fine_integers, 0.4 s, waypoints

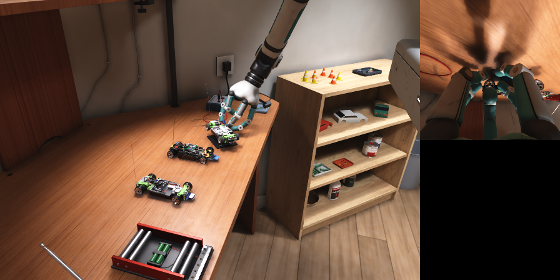R 549 -388 38, 43 35 -84, 15 88 44, 26, tips 0 -19 147, 27 -9 147, 14 19 147, 13 -17 93, -25 -8 149. Camera 295 548 475, 29 -84 -46, -95 -32 -1
54895,-38758,3848,3434,26608,5816,2614,0,-1857,14661,2696,-898,14677,1385,1878,14744,1261,-1717,9322,-2485,-774,14878

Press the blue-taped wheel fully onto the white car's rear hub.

54431,-39267,4808,3434,26607,5814,2518,0,-1838,14654,2689,-887,14681,1292,1781,14656,1263,-1647,9292,-2520,-838,14677
